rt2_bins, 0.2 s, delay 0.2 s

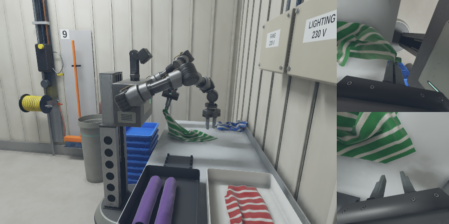R 564 -29 110, 0 0 -100, 83 55 0, 39. L 263 34 212, -26 0 -97, -97 1 26, 3. Base. Camera 468 -1401 558, -13 96 -25, 99 14 1

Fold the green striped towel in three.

0 135 145 117 128 127 138 165 128 128 128 128 128 128 255 128 128 128
